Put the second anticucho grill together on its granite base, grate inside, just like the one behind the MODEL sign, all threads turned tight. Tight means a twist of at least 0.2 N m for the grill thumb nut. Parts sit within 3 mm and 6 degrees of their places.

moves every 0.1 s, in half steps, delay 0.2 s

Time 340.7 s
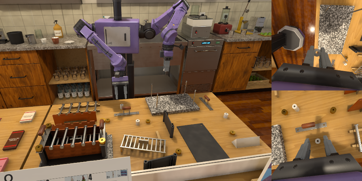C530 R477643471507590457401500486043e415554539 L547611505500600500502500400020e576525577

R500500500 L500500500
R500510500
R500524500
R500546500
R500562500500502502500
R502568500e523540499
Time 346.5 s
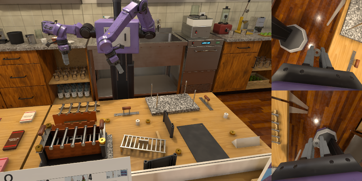C530 R380611534500600499444500583021e331563601 L475621522541590515534500406020e505521555

R504500495 B531501552
B536502559
R503500497 B540502567
B543503572
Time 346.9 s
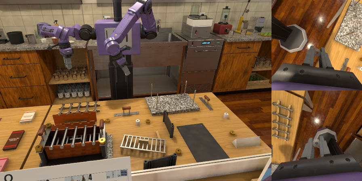C530 R391611514500600499435500576021e335563575 L487621513539590520545500411020e513521550

B546503576
L504500500 B548504579
B549504580
B549504581
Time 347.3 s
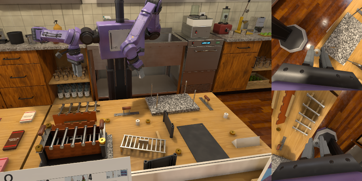C530 R421612478500600500419500558021e355562518 L515621501533590528565500424020e533521542

B548504578
B546504576
L500500503 B543503571
B540503566
